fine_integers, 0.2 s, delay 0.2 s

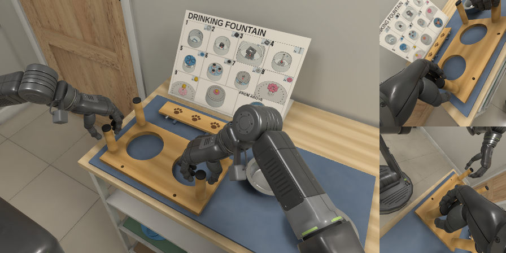R 406 -148 108, 0 0 -100, -26 97 0, 33, tips 15 23 124, 21 71 125, 4 71 125, -13 71 122, -28 73 109. L 410 152 107, 0 0 -100, -85 52 0, 33, tips 15 -22 124, 21 -71 125, 4 -71 125, -12 -72 122, -27 -74 110. Base. Camera 64 -334 681, 59 37 -71, 51 -86 -2
40569,-14810,10842,-4040,31125,-60,3326,1461,2254,12434,2073,7064,12511,355,7095,12543,-1259,7134,12182,-2762,7347,10895,40971,15238,10749,15331,-27373,49,3344,1541,-2247,12422,2101,-7086,12515,377,-7096,12546,-1238,-7152,12182,-2733,-7384,10965,0,0,0

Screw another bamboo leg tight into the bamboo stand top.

40660,-14705,10709,-13245,28471,-4,1939,1472,3000,12436,2071,6405,12513,356,6341,12546,-1259,6353,12185,-2748,6560,10899,41062,15247,10716,22937,-21472,53,2016,1501,-2960,12423,2099,-6428,12517,378,-6340,12550,-1238,-6355,12183,-2746,-6654,10871,-1,5,2
